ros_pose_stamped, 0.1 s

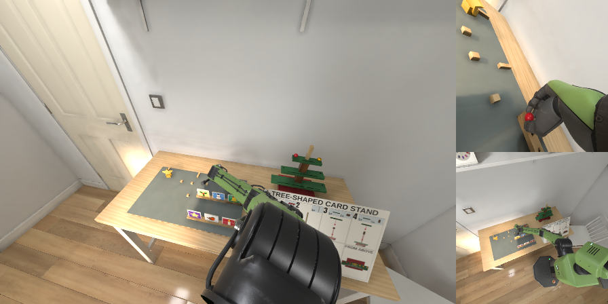R 463 -610 37, -13 -28 -95, 73 -67 10, 14, tips 15 31 124, 24 61 125, 6 60 125, -10 40 62. Base. Head -60 39. Camera 92 -75 766, 39 -68 -63, -87 -50 0
pose: {position: {x: 0.4627, y: -0.6096, z: 0.0368}, orientation: {x: 0.908, y: 0.389, z: -0.116, w: 0.107}}
gripper: {position: 0.0138}
thumb: {thumb_x: 0.0153, thumb_y: 0.0314, thumb_z: 0.1244}
index: {index_x: 0.0239, index_y: 0.0607, index_z: 0.1250}
middle: {middle_x: 0.0063, middle_y: 0.0596, middle_z: 0.1250}
ring: {ring_x: -0.0099, ring_y: 0.0402, ring_z: 0.0620}
base: {forward: 0.0000, left: 0.0000, turn_left: 0.000}
head: {pan: -1.053, tilt: 0.677}

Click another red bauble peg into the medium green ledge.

pose: {position: {x: 0.4630, y: -0.6097, z: 0.0370}, orientation: {x: 0.908, y: 0.389, z: -0.116, w: 0.107}}
gripper: {position: 0.0006}
thumb: {thumb_x: 0.0163, thumb_y: 0.0424, thumb_z: 0.1214}
index: {index_x: 0.0231, index_y: 0.0550, index_z: 0.1233}
middle: {middle_x: 0.0061, middle_y: 0.0551, middle_z: 0.1234}
ring: {ring_x: -0.0099, ring_y: 0.0402, ring_z: 0.0590}
base: {forward: -0.0003, left: 0.0000, turn_left: 0.000}
head: {pan: -1.051, tilt: 0.677}
